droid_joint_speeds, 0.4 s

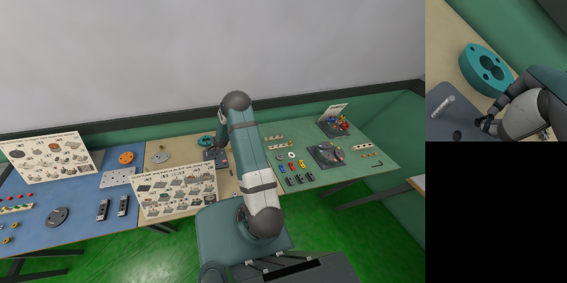R joints -2 55 112 -22 0, 580 30 55, -3 0 -100, 100 3 -3, 1, tips 16 35 124, 16 57 125, 7 45 62. Torso joints 777. Base. Camera 12 158 900, 59 -12 -80, -20 -98 0

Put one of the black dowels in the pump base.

[0.00, 0.11, -0.09, 0.01, 0.00, 1.00, 0.000, 0.000, 0.000, 0.000, 0.000, 0.000, 0.000, 0.000, 0.000, 0.000, 0.000, 0.000, 0.000]
